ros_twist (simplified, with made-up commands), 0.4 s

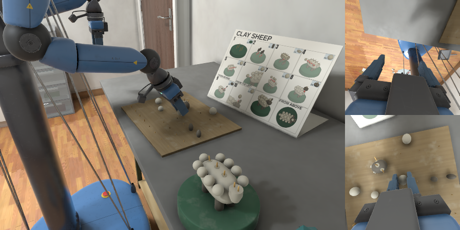R 388 -172 46, 50 5 -87, 10 -99 1, 26. L 177 216 201, -7 0 -100, 0 -100 0, 94. Base. Camera 59 -916 454, 32 82 -47, 92 -38 -4

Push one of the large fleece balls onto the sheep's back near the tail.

right_twist: {linear: {x: 0.031, y: -0.175, z: 0.085}, angular: {x: -0.13, y: 0.18, z: 0.31}}
right_gripper: {position: 0.000}
left_twist: {linear: {x: 0.000, y: 0.000, z: 0.000}, angular: {x: 0.00, y: 0.00, z: 0.00}}
left_gripper: {position: 0.094}
cmd_vel: {linear: {x: 0.000, y: 0.000}, angular: {z: 0.000}}
